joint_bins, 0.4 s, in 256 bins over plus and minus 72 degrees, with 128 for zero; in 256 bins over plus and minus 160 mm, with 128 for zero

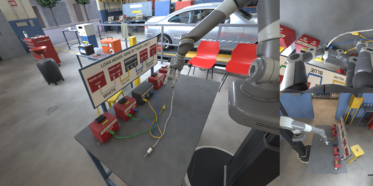R joints 79 36 69 128 -78 40 -76, 532 -162 204, 32 -8 -94, -19 97 -15, 8, tips 0 -17 158, 30 94 176, 0 14 160, -30 105 172. Torso joints 866. Base. Camera 286 685 679, 44 -69 -58, -87 -49 -8

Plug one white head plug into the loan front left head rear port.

121 150 113 101 134 147 103 0 128 128 128 128 128 128 128 128 128 128 128 128 128 128 128 128
